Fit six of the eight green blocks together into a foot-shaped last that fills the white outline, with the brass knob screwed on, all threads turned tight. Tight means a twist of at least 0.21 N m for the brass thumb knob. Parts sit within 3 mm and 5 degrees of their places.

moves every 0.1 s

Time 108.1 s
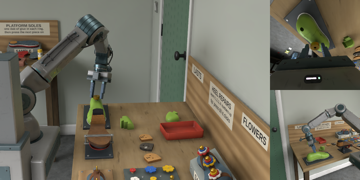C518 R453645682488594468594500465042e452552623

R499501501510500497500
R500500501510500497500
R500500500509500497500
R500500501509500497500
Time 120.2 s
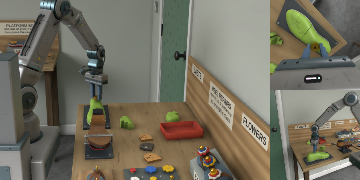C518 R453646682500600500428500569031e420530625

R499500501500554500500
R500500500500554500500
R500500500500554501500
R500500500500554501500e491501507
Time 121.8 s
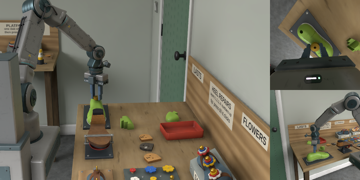C518 R453646683500600501586501449031e398534639

hold
R500499499500500500511
hold
hold
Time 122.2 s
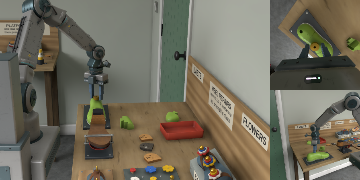C518 R453646682500600501586501449042e398534639

hold
R499500501499496500500
R499500500500477500500
R500500500500457501500
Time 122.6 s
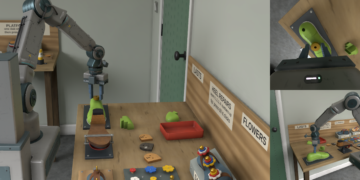C518 R452646683500600501595501470042e399534638

R501500499500448501500
R500500501500446500500
R500500501501446500500
R500500500501446500500
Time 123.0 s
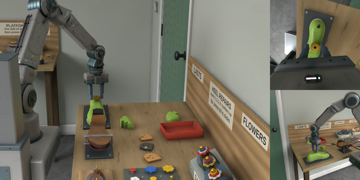C518 R453646683499600501588500548042e405532634

R500500499500446500500
R500500500500446500500
R500500500500446500500
R500500500500446500500
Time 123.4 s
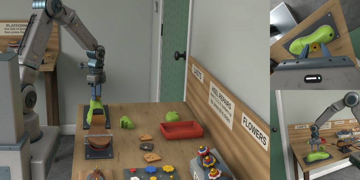C518 R453646682500600500526500596042e411531631

R500500500500446500500e516498489
R500500500501446500500
R500500500501446500500
R499500500500446500500
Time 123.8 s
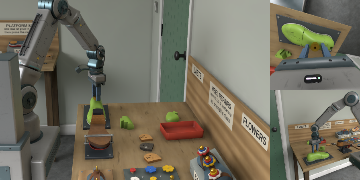C518 R452646682500600501449499586042e417530626

R499500500500446500500
R500500500500446500500
R500500500500446500500
R500500501500446500500
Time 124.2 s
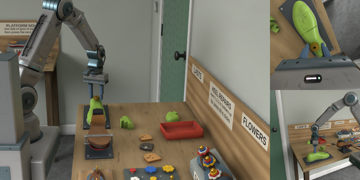C518 R452646683500600500403499522042e422530623

R500500500500446500500
R500500500501446500500
R500500500501446500500
R500499500500446500500
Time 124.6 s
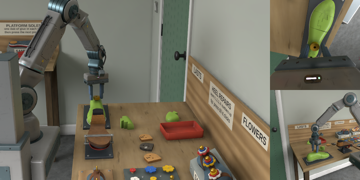C518 R452646682499600500416500445042e428531620

R500499500500445500500
R500500500501445500500
R500500500501446500500
R500500500501446500500
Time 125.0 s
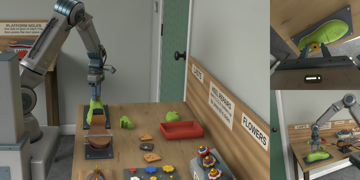C518 R452646683499600500482500402042e434533616

R500500500501446499500e518507490
R500500500501446499500
R500500500501446500500
R499500500500446500500
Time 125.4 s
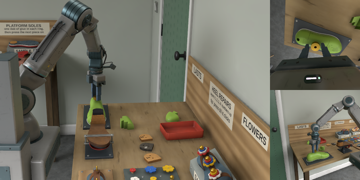C518 R452646682499600500559501419042e442536612

R500500500500446500500
R500500500501450500500
R500500500501469500500
R500500500500489500500
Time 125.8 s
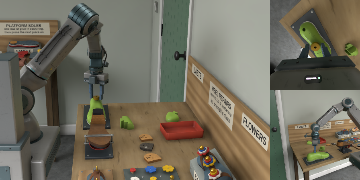C518 R453646682499600500594501465042e448540609

R500500500500498500500
R500500500
hold
R499500500500501500477
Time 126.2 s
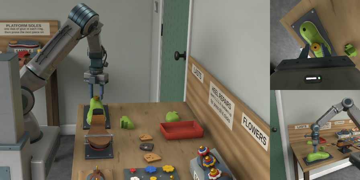C518 R453646683499600500594501465042e448540609

hold
R499500500500500500500
hold
R499500500500504500500
R499500500500522500500
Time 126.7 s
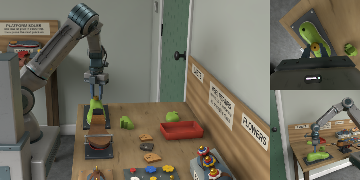C518 R453646682500600500593500463031e448539609

R499500500500542501500
R499500500499552501500
R498500500499554501500
R498500500499555501500
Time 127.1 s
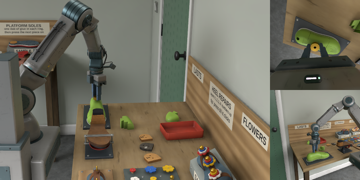C518 R453646682499600500548501412031e441536612

R498500500499555501500
R498500500499555500500
R499500501499554500500
R499500501499554501500e488496508
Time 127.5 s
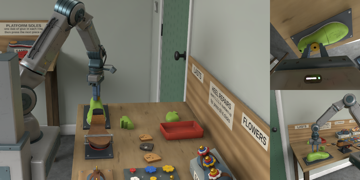C518 R453646682500600501469501405031e434533616

R499500501499555501500
R499500501499555501500
R499500501499554501500
R499500501499554501500
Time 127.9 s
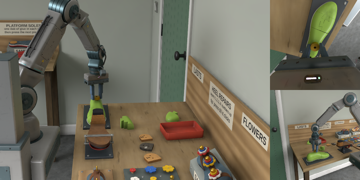C518 R453646682500600500410500456031e428531620

R499500501500555501500
R499500501500555501500
R499500501499554501500
R499500501499554501500
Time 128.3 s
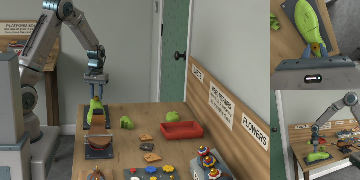C518 R453646682500600500406500535031e422530624

R499500501500555500500e489500506
R499500501500555500500
R500500500500554500500
R500500500500554500500
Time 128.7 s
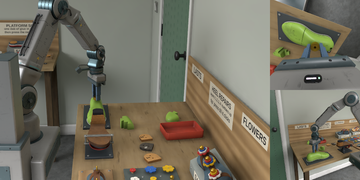C518 R453646682500600500461499592031e417530627

R500500500500554500500
R500500500500554500500
R500500500499554500500
R500500500499554500500
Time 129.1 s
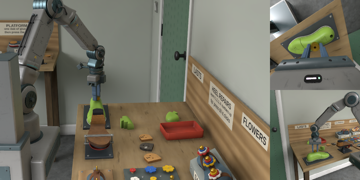C518 R453646683500600501539500592031e411531630

R500499500500554500500
R500499500500555500500
R500499500500555500500e489503508
R500499500500554500500
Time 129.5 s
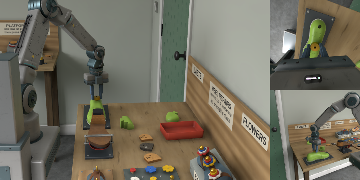C518 R453646683500600501594500535031e405532634

R500499500500554500500
R500499499500554500500
R500499499500551500500
R500499499500532500500
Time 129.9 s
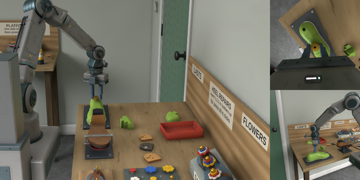C518 R453646683500600501591501458031e399534638

hold
hold
R500499500500500500500
hold
R500499500500500500511
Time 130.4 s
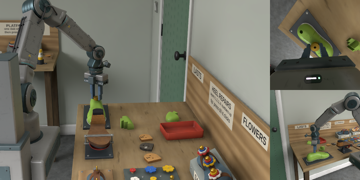C518 R453646683500600501586501449031e398534639

hold
hold
hold
R500500499500496501500
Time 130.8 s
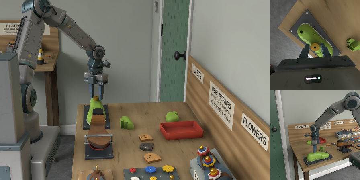C518 R453646683500600501587501450042e398534639

R500500499500478501500
R500500500500458500500
R499500501500448500500
R499500500500446500500
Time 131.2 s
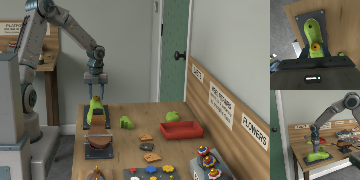C518 R452646683499600500600501509042e402533636

R500500500500445500500
R500500500500445500500
R500500500501446500500
R500500500501446500500
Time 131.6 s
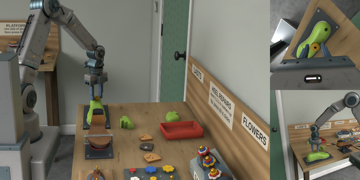C518 R452646682499600501562500578042e408531632

R500499500500446500500
R500500500500446500500
R500500500500446500500e517499490
R500500500500446500500
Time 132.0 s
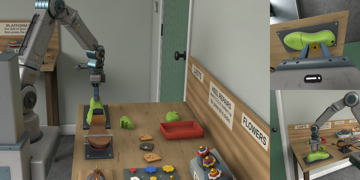C518 R452646682500600500486500599042e414530628

R500500500500446500500
R499500500500446500500
R500500500500446500500
R500500500500446500500
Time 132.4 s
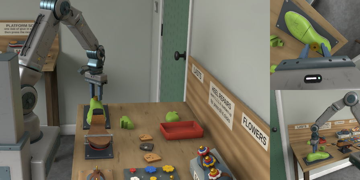C518 R453646683500600500419500559042e420530625

R500500500500446500500
R500500500501446501500
R500500500501446501500
R500500500500446500500
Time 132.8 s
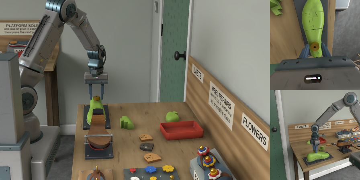C518 R453646682499600500402499482042e426531621

R500500500500446499500
R500500500501446499500
R500500500501446500500
R500499500500446500500
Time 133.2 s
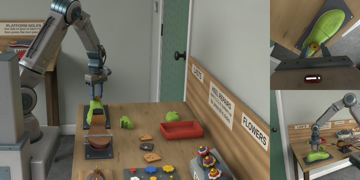C518 R452646683499600500445500417042e431532618

R500500500500446500500
R499500500501446500500e519506490
R500500500501446500500
R500500500501446500500
